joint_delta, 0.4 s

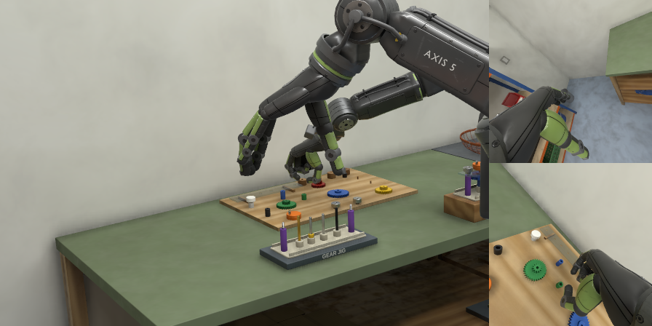R joints 85 65 -103 83 53 -46 62, 575 -457 904, 5 -2 -100, 92 -39 6, 12, tips 18 28 106, 18 66 108, 6 44 74, -10 41 66, -21 39 60. L joints 60 112 -27 110 109 -81 9, 313 474 1224, 0 0 -100, -100 0 0, 96, tips 15 12 123, 21 -106 124, 4 -106 125, -13 -107 122, -28 -104 102. Torso joints 447. Base. Camera 6 1472 1517, 34 -90 -26, -94 -34 -6

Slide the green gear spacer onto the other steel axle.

R477491503488483512519501t500500500i500500500m500500500r500500499l500500500 L499499501499500499500500 B500500500
